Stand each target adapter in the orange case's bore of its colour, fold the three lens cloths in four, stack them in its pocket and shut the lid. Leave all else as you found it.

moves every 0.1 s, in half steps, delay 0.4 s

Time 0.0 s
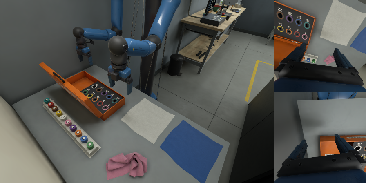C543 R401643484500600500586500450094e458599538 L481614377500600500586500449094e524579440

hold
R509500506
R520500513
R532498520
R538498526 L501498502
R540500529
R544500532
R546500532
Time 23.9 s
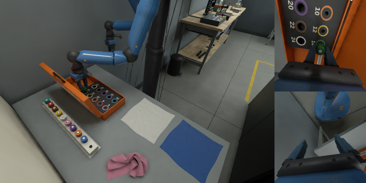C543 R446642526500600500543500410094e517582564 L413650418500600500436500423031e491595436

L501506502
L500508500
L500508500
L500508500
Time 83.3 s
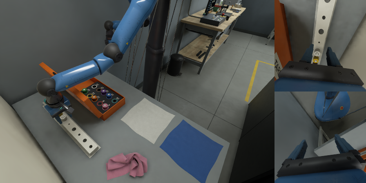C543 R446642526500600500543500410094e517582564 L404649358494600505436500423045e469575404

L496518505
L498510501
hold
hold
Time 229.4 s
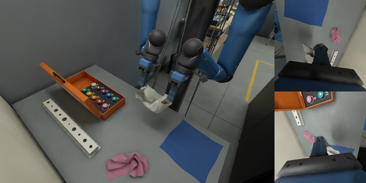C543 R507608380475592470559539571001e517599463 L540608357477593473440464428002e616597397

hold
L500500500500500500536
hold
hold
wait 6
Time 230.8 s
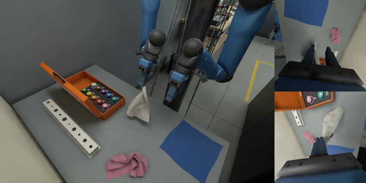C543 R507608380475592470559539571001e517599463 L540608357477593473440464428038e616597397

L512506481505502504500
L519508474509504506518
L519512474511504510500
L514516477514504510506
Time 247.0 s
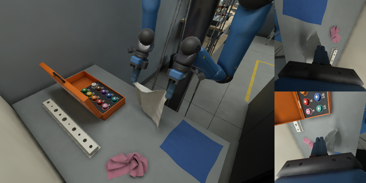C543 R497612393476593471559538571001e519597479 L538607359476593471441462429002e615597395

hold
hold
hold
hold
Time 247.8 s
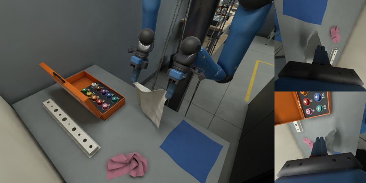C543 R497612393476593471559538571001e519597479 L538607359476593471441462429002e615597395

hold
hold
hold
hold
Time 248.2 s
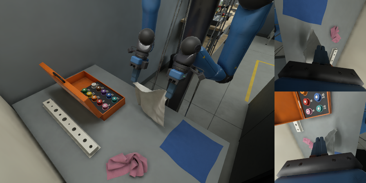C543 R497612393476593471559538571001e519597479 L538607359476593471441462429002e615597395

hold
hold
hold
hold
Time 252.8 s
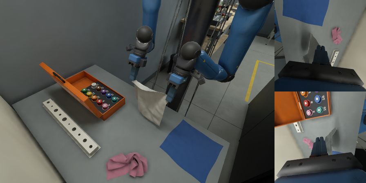C543 R495610394477593472560536572001e520597477 L539611358477593472440464428002e618597397

L497500499
R500500500
L500500500
hold
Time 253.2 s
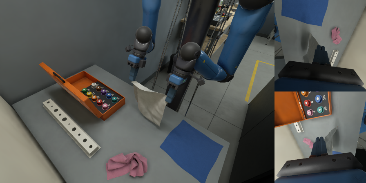C543 R494610393477593472560536572001e520597476 L538611356477593472440464428002e616597397

hold
hold
hold
hold
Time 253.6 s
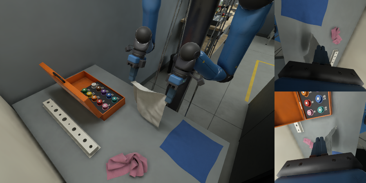C543 R494610393477593472560536572001e520597476 L538612356477593472440464428002e616597397

hold
hold
hold
hold
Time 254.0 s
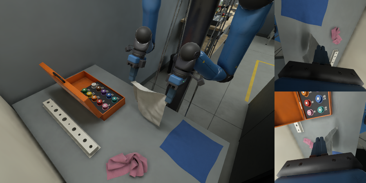C543 R494610393477593472560536572001e520597476 L538612356477593472440464428002e616597397

hold
hold
hold
hold
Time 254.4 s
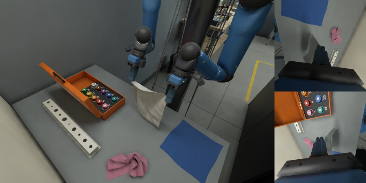C543 R494610393477593472560536572001e520597476 L538612356477593472440464428002e616597397

hold
hold
hold
R499502498 L499502498
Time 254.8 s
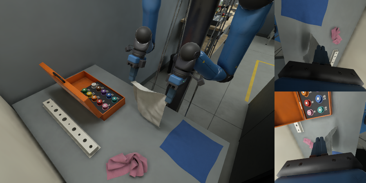C543 R494610393477593472560536572001e520597476 L538612356477593472440464428002e616597397

R495506496502500499500 L497506495502500499500
R492512491503500498500 L494512490503500498500
R487518487503500498500 L489516486503500498500
R485522484505500497500 L486520481504498495500
R484524482505500497500 L484524479504498495500
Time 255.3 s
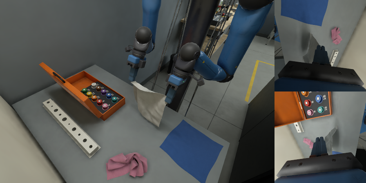C543 R494611392478594473560535572001e520597475 L538612356477593473440464428002e616597397

R481526481505500497500 L484526479505500497500
R483526480503500498500 L484524479503500498500
R483524480502500496500 L484524479503500498500
R483524480504500495500 L483524480503500498500
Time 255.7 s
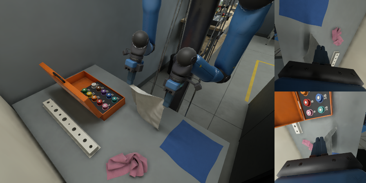C543 R491616389480595476560531573001e520598471 L535617352480595476440469427002e611598396

R483524480 L483524480503500498500
R483524480503500498500 L484524479502500496500
R483524480503500498500 L484524479502500496500
R483526480503500498500 L483524480503500498500
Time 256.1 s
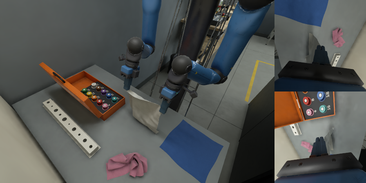C543 R487621385483596479561527574001e519599466 L531622347482596479439472426002e606599394

R484524479503500498500 L483524480503500498500
R484524479503500498500 L484524479503500498500
R483524480 L484524479
R483524480502500499500 L483524480502500499500
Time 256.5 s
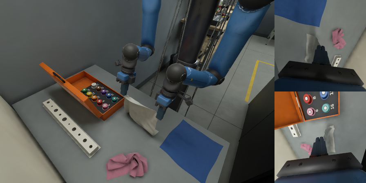C543 R483627380484597482562524575001e518599461 L527628343485597481438476425002e601599391

R482524478502500499500 L483524480503500498500
R483526480502500496500 L483524480
R483524480 L483524480502500499500
R483524480502500499500 L483526480501500497500
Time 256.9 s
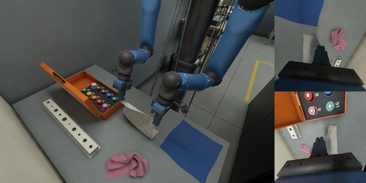C543 R479633375486598484562522575001e516599456 L524634338486598483438478425002e597599389

R484524479502500499500 L483524480501500497500
R484524479502500499500 L484524479502500499500
R486522481502500499500 L486522481502500499500
R486518485 L489518486502500499500
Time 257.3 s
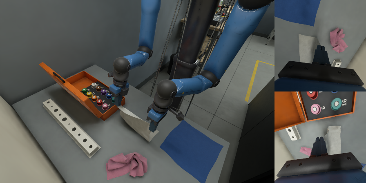C543 R475639371488598485562519576001e513598451 L520639334488598485438480424002e592598386

R491512489 L491512489
R494506494 L496506493
R499504498502500499500 L499502498
hold
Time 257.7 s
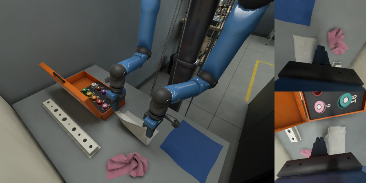C543 R472644366489598487562518576001e511598446 L516645329489598486437482424002e588598383

hold
L500500500502500499500
hold
hold
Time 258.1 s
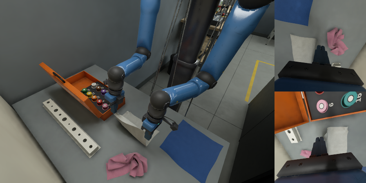C543 R471645366489599487562517576001e511597445 L516645329489598486438482424002e588597382

hold
hold
R498502501 L499500498498500501500
R496506498498502501500 L496504498497500502500
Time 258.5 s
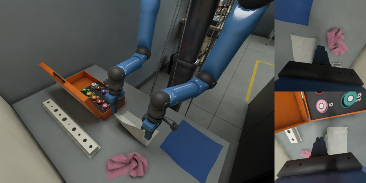C543 R471645365489599487562517576001e511597445 L516646329489599487437483424002e587597382

R494514494497502502500 L497508499493500504500
R494522494495500503500 L502510503493502507500
R499524498493500504500 L509514511493502507500
R503522505493500507500 L514516519491500508500
R511520514493500507500 L519518523491500508500
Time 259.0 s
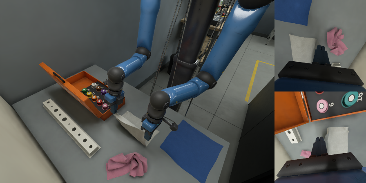C543 R470647365488598486563519575001e511597445 L515647328487598483438479425002e588598382

R517516520491500508500 L520516525491500508500
R519514523491500508500 L520516525491500508500
R520514525491500508500 L519516523491500508500
R520514525488500507500 L518518522491500508500
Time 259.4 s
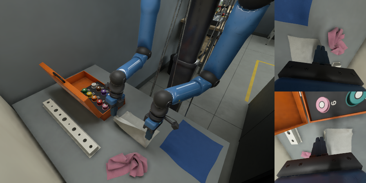C543 R471652366484597481562525574001e513598450 L518650332482596478439472426002e596599388

R519514523488500507500 L517520523491500508500
R518518522491500508500 L517522523490500506500
R518520522491500508500 L518522522490500506500
R518520522489500509500 L517522520491500508500
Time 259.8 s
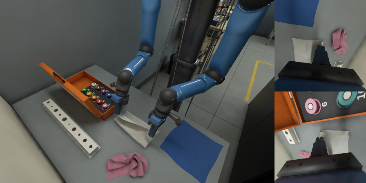C543 R475655371478594474560534572001e518599461 L522654337476593472441463429002e605599394

R517520520489500509500 L517520520491500508500
R516520521489500509500 L517520520491500508500
R518520522490500506500 L517522523493500507500
R518520522490500506500 L516524521493500507500
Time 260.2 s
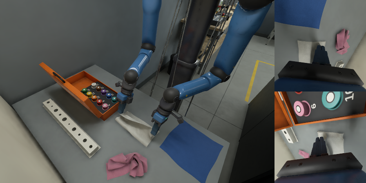C543 R480659376472590467558544569001e521598471 L526659342471589465443454432002e614598398

R516522518491500508500 L516522518493500507500
R513522518493500507500 L515522516494500506500
R511518514493500504500 L511518514495500503500
R508512509 L509514511497500502500
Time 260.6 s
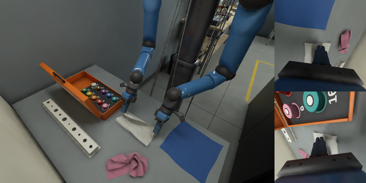C543 R483664380467585460555552565001e522596480 L530664346466585459446447435002e622596400

R504508507498500501500 L506508506
L501504502498500501500
hold
hold
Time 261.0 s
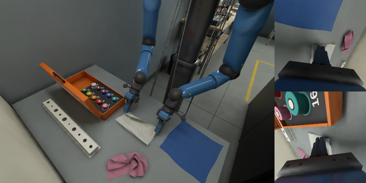C543 R486668384464582456553557563001e522595484 L533668349464582456448443437002e626595399

hold
R500498500500500500522 L500498500500500500522
L500496500
hold
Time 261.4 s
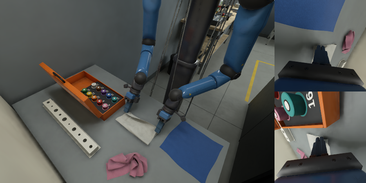C543 R486668384464582456553557563001e522595485 L533668350463582456448442437002e626595399

hold
R503498501 L502498503
R505494504 L506494506
R508486509 L508488509
R511480514 L510480512
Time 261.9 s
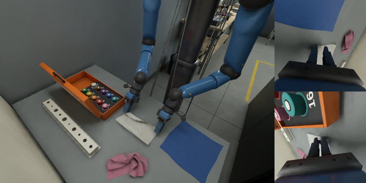C543 R486668384464582456553557563023e522595485 L533668350463582456448442437024e626595399

R513474518 L512472516
R513470518 L513470518
R512466516 L512468516
R510466512 L510466512
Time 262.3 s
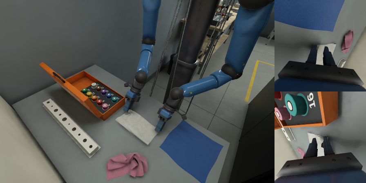C543 R488665386464582456553557563023e522594487 L534665351463582456448442437024e629594399

R508468509 L508468509
R507474507 L507474507
R505480504 L506482506
R502488503 L502488503
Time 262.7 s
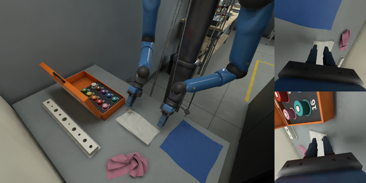C543 R490658389464582456553557563023e521592493 L537658355463582455448442437024e634592399

hold
L500498500
hold
hold
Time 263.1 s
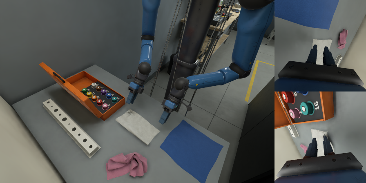C543 R492654391464582456553557563023e521592495 L538654356463582456448442437024e637591399

R501498497500504500500 L502500499
R502498496501508497503 L508498497501502502504
R504500491502512492500 L516498495505504504500
R505500485501518487506 L522498491506506506508
R505500482500526486500 L528496487505506508500
R507500481501528483508 L530496488505508508513
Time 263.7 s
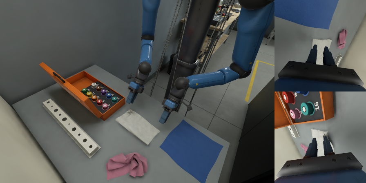C543 R492653390463582456554557562023e520592494 L539654356463582456448442437024e637591399

R506500480501528483500 L530496488507508507500
R506500480501528483500 L532494487507506507504
R508500479501528483500 L532494487505508508500
R506500480501530483505 L530496488507508507503
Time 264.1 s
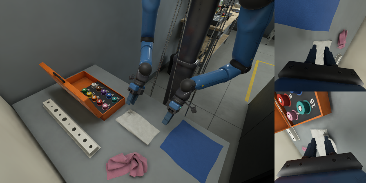C543 R493654386465587464571549551032e519595487 L545653354456582462448443437037e640587411

R507500481503530482500 L529496489506506506500
R508500479503528482503 L524496490504506507500
R509500477501528483500 L516498492503506505500
R509500477501528483500 L508498495502504503500
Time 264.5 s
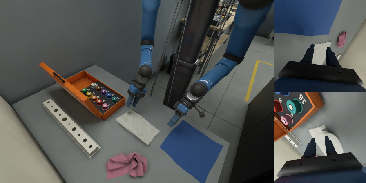C543 R494654382469590471584540536037e519597478 L551652351450581468448443437044e632585427

R508498479501528483500
R509498480501528483505
R509500480501530483500
R508502479502530485500
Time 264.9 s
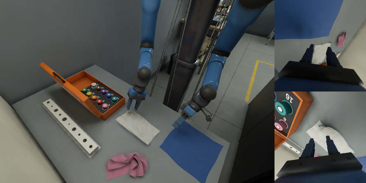C543 R496654378476595478595528516040e518598469 L555651349446579473448443437044e622585434

R509506477503530486500
R511510479504530488500
R509512477505530490500
R509512477506532491500
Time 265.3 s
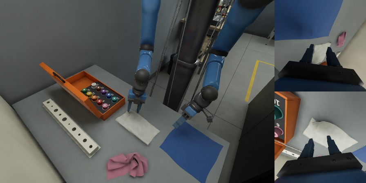C543 R498654373484597484599515494045e517599461 L556651349445579473448442437044e622585434

R511512479506532491500
R511512479507530489500
R511514479507530489500
R508514479506532491500
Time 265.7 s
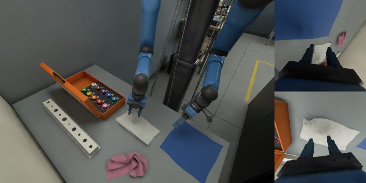C543 R500656368489599490595507471045e516599452 L555651349445579473448443437044e622585434

R507518481505528492500
R508524483503524493500
R505532490502516496500
R502536496501506497500
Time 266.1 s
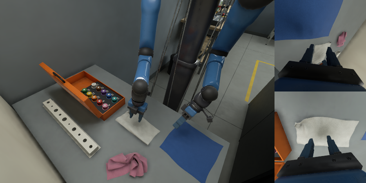C543 R502660363496600498584502446045e515597443 L555651349445579473448443437044e622585434

R500530500
R500520500
hold
hold
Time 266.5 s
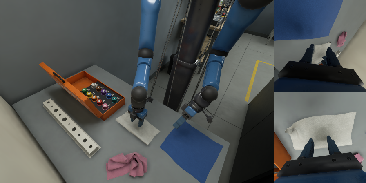C543 R504666360499600501577501437045e514596438 L555651349445579473448443437044e622585434

hold
R500504500
R500510500
R498508501
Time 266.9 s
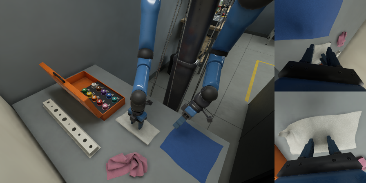C543 R504669360500600500577500437045e514596438 L555651349445579473448443437044e622585434

hold
R500500500
R500502500
R500504500
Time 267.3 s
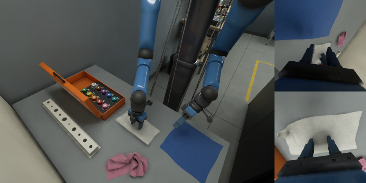C543 R504671360500600500577500437045e514596438 L555651349445579473448443437044e622585434

R500504500
R500506500500500500495
R500506500
R500506500500500500494
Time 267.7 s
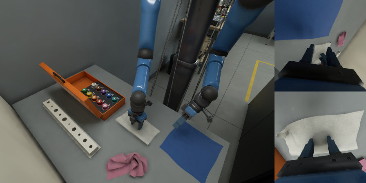C543 R503671360500600500577500437045e514596438 L555651349445579473448443437044e622585434

hold
hold
hold
R501506502500500500494
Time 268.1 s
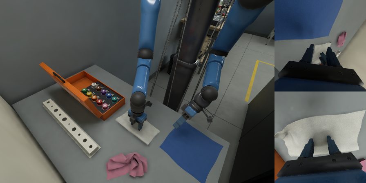C543 R503672360500600500577500437039e514596437 L555651349445579473448442437044e622585434

hold
hold
hold
R501504502502500499494
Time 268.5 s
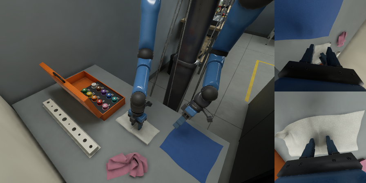C543 R503672360500600500577500437034e514596437 L556651349445579473448442437044e622585434

hold
R498506501
hold
R499506503500500500494
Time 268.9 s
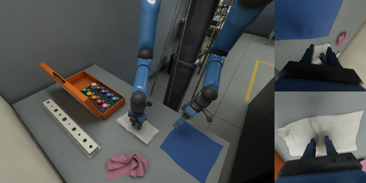C543 R504672360500600500577500437028e514596437 L556651349445579473448442437044e622585434

R499504503
hold
R501506502
R501506502500500500494
